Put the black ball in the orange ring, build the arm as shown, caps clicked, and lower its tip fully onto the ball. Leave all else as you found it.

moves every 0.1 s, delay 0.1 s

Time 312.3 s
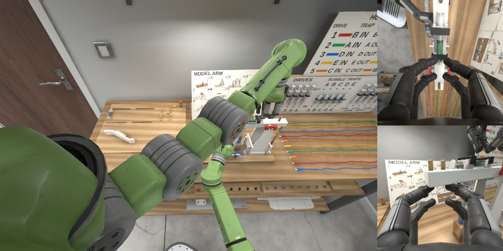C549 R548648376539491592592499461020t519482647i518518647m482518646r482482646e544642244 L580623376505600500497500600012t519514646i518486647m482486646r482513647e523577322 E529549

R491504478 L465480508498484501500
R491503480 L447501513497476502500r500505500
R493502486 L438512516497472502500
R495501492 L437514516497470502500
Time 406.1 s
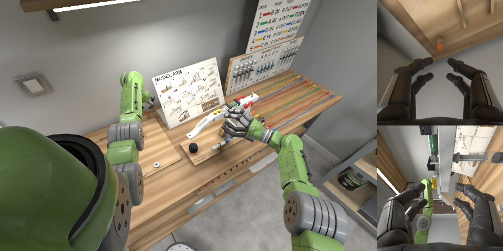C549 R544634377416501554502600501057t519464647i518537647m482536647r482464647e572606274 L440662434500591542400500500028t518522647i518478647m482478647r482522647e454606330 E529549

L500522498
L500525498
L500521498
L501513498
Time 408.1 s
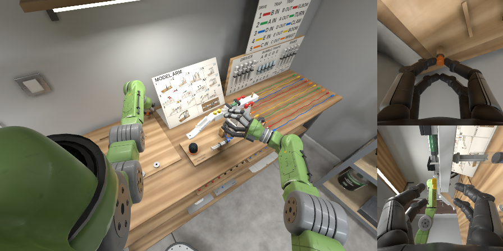C549 R544634377416501554502600501057t519464647i518537647m482536647r482464647e572606274 L440674434500591542400500500011t518513646i518486646m482493644r482506644e454609331 E529549

R496501493506502497500t499506500i500494500m500494500r500506500e495512490 L500490498
R488506484516505491500t499511500i500489500m500489500r500511500e485533469 L500474498
R483510475523508486500t500512500i500488500m500488500r500512500e479542457 L501464492498499500500
R482511472525509484500t500512500i500487500m500487500r500512500e479536456 L501464479493498499500e501493501
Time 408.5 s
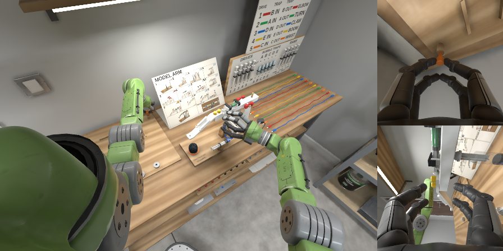C549 R542635374418501557509599511047t518469647i518532647m482532647r482468647e569612267 L440669433500591543400500500011t518513647i518486647m482493644r482506644e453608330 E529549

R483514473525509483500t500508500r500508500 L506466467490497498500e503492492
R483519476525509483500t500510497i500486496m500485496r500514496e483525465 L514469457490495499500e508495483
R482521479525508482500t500502500i500498500m500497500r500502500 L523468454491494500500
R481525481523508482500t500502499i500497499m500496499r500503499 L529469454492494501500
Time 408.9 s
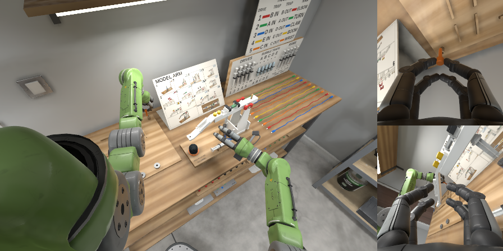C549 R535643365426497568536583543020t518482646i518519646m482518646r482481646e561627250 L444657421500595533400502495011t518513647i518486647m482493644r482506644e456608325 E529549

R480522485523508481500t500513495i500482492m500482492r500517493 L534465458495494502500
R477522487522508480500t500501501i500499501m500500501r500500501 L537467459496494502500
R474519491522508479500t500505499i500492498m500492498r500508498 L539469460497493501500
R473517494521507479500t500493503i500509504m500510504r500492504 L542472461498492501500
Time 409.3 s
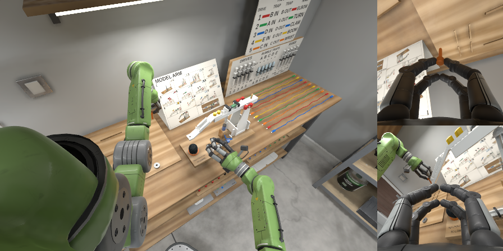C549 R525653359434493574562550560000t518491643i518507642m482506643r482492643e555635238 L457642403495596526401498486011t518513647i518486647m482493644r482506644e463608313 E529549

R473514496519507479500m500507502 L545475462499491502500
R474512498517506479500 L548479463500490502500e520498479
R480508499513504483500e495506498 L550485463503488501500e520509481
R489504499507502490500 L552493463505486501500e520514478
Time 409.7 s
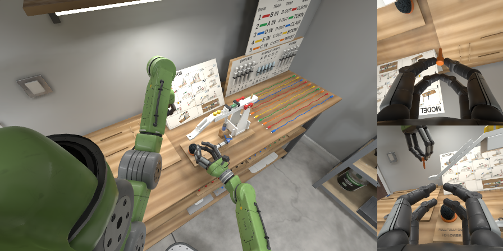C549 R514659358439491579578510562014t518485646i518514646m482515646r482485646e552639235 L476630387489596526404496473011t518513647i518486647m482493644r482506644e472604302 E529549

R496499499503501496500 L550500465507485501500
L544509470509485500500
R500499498 L531510479508488499500
L516507488504494499500
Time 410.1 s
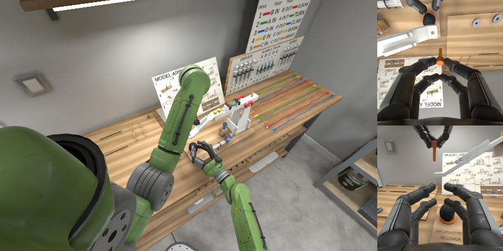C549 R511658358440492579580499560015t518484646i518515646m482516646r482484646e551639235 L496628373481592534412499452011t518513647i518486647m482493644r482506644e478609292 E529549

L506503495501498500500
L502501498500499500500
hold
hold
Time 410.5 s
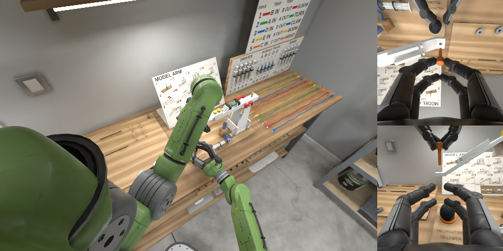C549 R511659357440492579580499560015t518484646i518515646m482516646r482484646e551639235 L501630370479591537415501447011t518513647i518486647m482493644r482506644e479610289 E529549

hold
hold
hold
R499500500 L499500499
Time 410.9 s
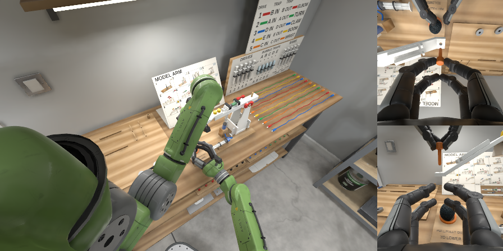C549 R511658357440492579580499560015t518484646i518515646m482516646r482484646e551639235 L501630370479591536415502447011t518513647i518486647m482493644r482506644e479610289 E529549

hold
hold
hold
R494497506501500499500
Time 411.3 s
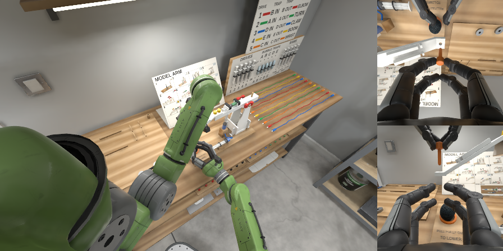C549 R510659358440492579580499560015t518484646i518515646m482516646r482484646e551639235 L501630370479591536415502447011t518513647i518486647m482493644r482506644e479610289 E529549

R488496514e497494518 Le502505503
R486496517500499499500
R487497514
R492496509
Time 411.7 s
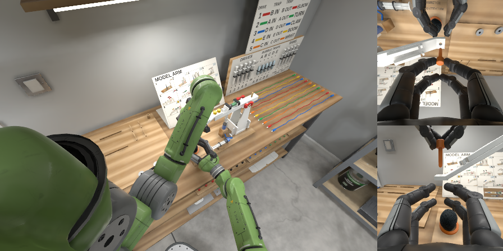C549 R506658364439492579579497561015t518484646i518515646m482516646r482484646e550637241 L501631370479591536415502447011t518513647i518486647m482493644r482506644e480612290 E529549

R496494504
R498495500
R499497499
hold
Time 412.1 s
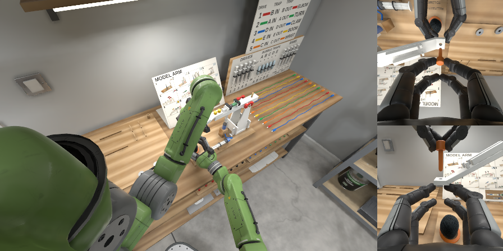C549 R504656366439492579579497561015t518484646i518515646m482516646r482484646e549636243 L501631370479591536415502447011t518513647i518486647m482493644r482506644e480612290 E529549

hold
hold
L500501499
L500502497501500500500
L501504496
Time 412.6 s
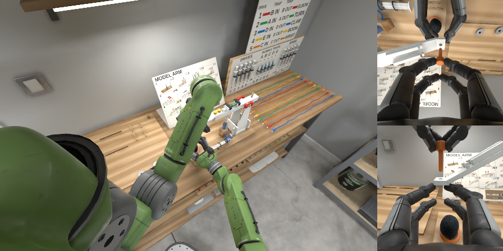C549 R504656366439492579579497561015t518484646i518515646m482516646r482484646e549636243 L501631370479591536415502447011t518513647i518486647m482493644r482506644e480612290 E529549

L501505496501499500500
L501505497
L501504497501500501500
L501503497
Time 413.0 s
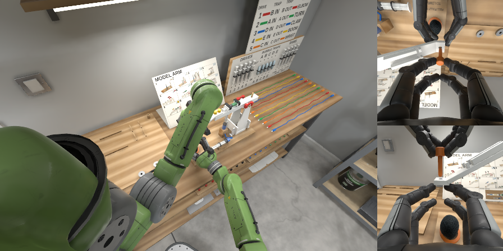C549 R504656366439492579579497561015t518484646i518515646m482516646r482484646e549636244 L501633370479590537416502446011t518513647i518486647m482493644r482506644e479613288 E529549

L501502497
L500501499
L500501500
Ri500501501 L499501500
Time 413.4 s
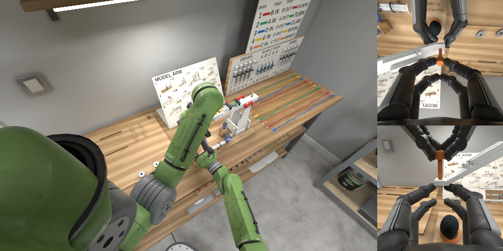C549 R504656366439492579579497561015t518484646i518515646m482516646r482484646e549636243 L501634369478590538415502447011t518513647i518486647m482493644r482506644e479614288 E529549

L498500500
L498500498
L499501497
L501501497
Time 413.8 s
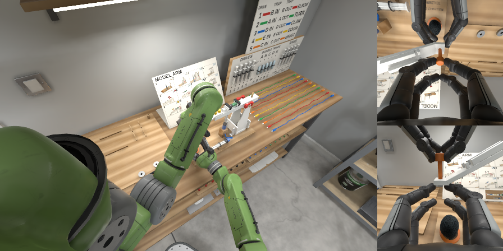C549 R504656366439492579579497561016t518484646i518516647m482516646r482484646e549636243 L501635369478590538416502446011t518513647i518486647m482493644r482506644e479615287 E529549

L502502498
L501503499
L500504500
L500505499
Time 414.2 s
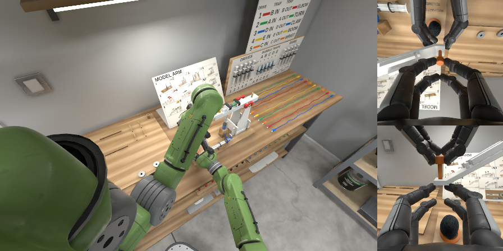C549 R504656366439492579579497561016t518484646i518516647m482516646r482484646e549636243 L501636369478590538416502447011t518513647i518486647m482493644r482506644e479615287 E529549

L500505499
L500504498
hold
Ri500500499
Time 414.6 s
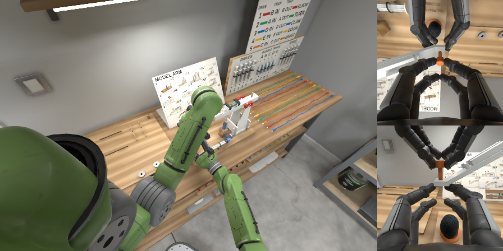C549 R504657366439493579579498561016t518484646i518516647m482516646r482484646e549636243 L501638369478590538415502447011t518513647i518486647m482493644r482506644e478616287 E529549

L500500499
Lt501494498i500509497
Lt500497499i500504499m500501500r500499500
Lt500501500i500499500m500499500r500501500
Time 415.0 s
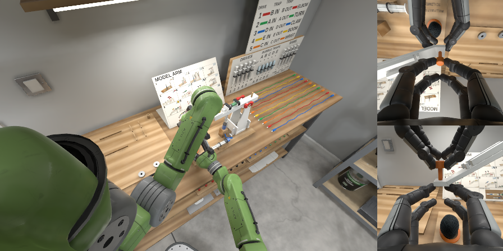C549 R504656366439492579579498561016t518484646i518516646m482516646r482484646e549636243 L501638369478590538415502447011t518513647i518486647m482493644r482506644e479616287 E529549

hold
R500498499i500499501 Lt500502500i500498500m500498500r500502500
Lt500502500i500498500m500497500r500503500
Lt500504500i500496500m500496500r500504500
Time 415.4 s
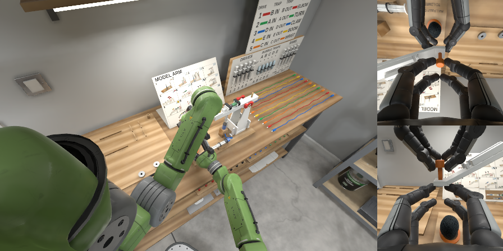C549 R504656366439492579579497561016t518484646i518516646m482516646r482484646e549636243 L501638369478590538415502447015t518515647i518484647m482492644r482508644e479616287 E529549

Lt500505500i500495500m500491501r500510501
Lm500491502r500510502
Lm500492502r500508502
Lr500505502
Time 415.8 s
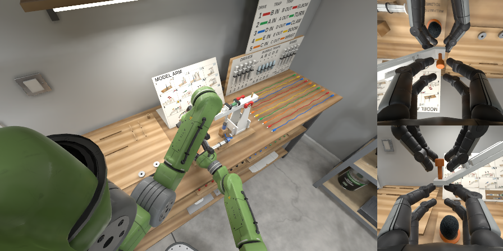C549 R504656366439492579579497561015t518484646i518516647m482516646r482484646e549636243 L501638369478590538415502447024t518520647i518480647m482484645r482516645e478616287 E529549

Ri500501500 Lr500503501
hold
hold
R501501498t500496500i500504499m500504500r500496500 L505482493500500499500
R502503496t500490500i500511499m500510500r500490500 L510463491500502496500e504484504
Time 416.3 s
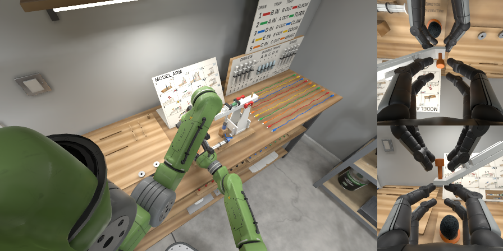C549 R504656366439492579579497561016t518484646i518516647m482516646r482484646e549636243 L501638369478590538415502447026t518521647i518479647m482480646r482521647e479616287 E529549

R508504488t500485500i500516500m500515500r500485500 L513454504502507487500e503485513
R515504479499500501500t500486500i500514500m500514500r500485500 L515452520503512479500e499484522
R518500475493498505500r500490500e506501476 L515451529503514474500e496485530
R518496476486496511500i500504500m500505500 L515451531504514473500
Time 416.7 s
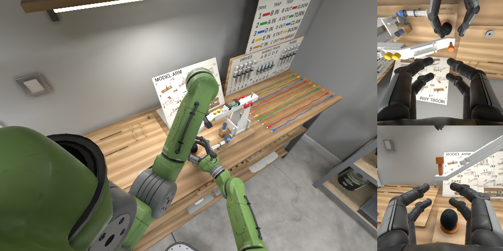C549 R507659361439493579579498561044t518470646i518530646m482529647r482471647e550637239 L507622372498591541413518455026t518521647i518479647m482480646r482521647e479611292 E529549

R514492481479495516500 L515452532504514473500
R509487487476495518500 L516451532505514472500
R505485491475495519500e501493497 L516451531505514472500e486486535
R502483494474494519500e502480504 L516452531505515472500
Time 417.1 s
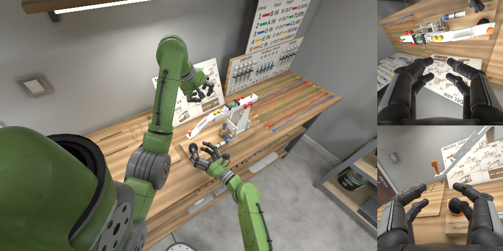C549 R513656353435502576572532561051t518466646i518533646m482533647r482466647e552635231 L515601386542581542420554475026t518521647i518479647m482480646r482521647e475603306 E529549

R500483498474495520500 L516452532506514472500
R498483502474495520500e501488507 L515453532506513472500e487489534
R498487504474494519500 L514460528505512474500
R500486507475494519500 L512464523505510478500
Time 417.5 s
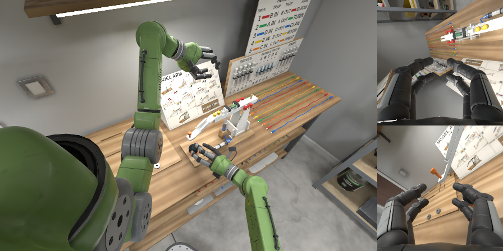C549 R513651352428510568552572545051t518466646i518533646m482533647r482466647e553630233 L523581400577554533444583494026t518521647i518479647m482480646r482521647e470597320 E529549

R501490508476495518500 L508477514504505486500
R502494507479495516500 L504490505502502493500
R502495504486496510500 L502496499
R501497501493498505500
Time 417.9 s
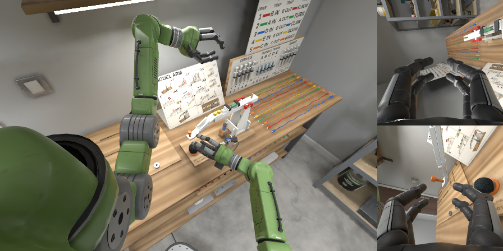C549 R513646355419512558527594518051t518466646i518533646m482533647r482466647e555625242 L527570407590535527463593502026t518521647i518479647m482480646r482521647e468593327 E529549

hold
R500499499499500500500
hold
hold
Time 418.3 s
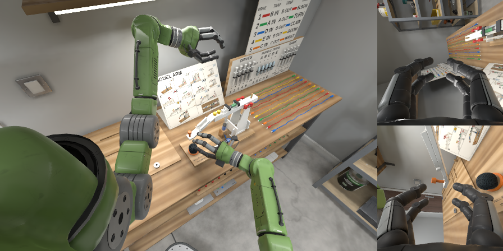C549 R513646356418512556523597512051t518466646i518533646m482533647r482466647e555624245 L527570407590534527464593503026t518521647i518479647m482480646r482521647e468594327 E529549

L501499499
hold
R499499500
R489502506
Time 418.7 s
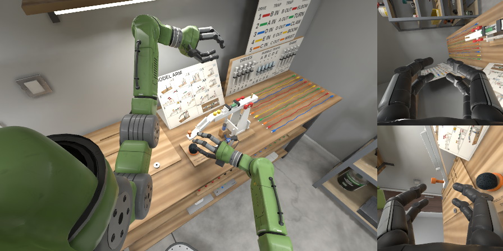C549 R513646356418512556523597512051t518466646i518533646m482533647r482466647e555624245 L527570407590534527464593503026t518521647i518479647m482480646r482521647e468593327 E529549

R479505513500500499500
R478505515
R482503512
R489502506
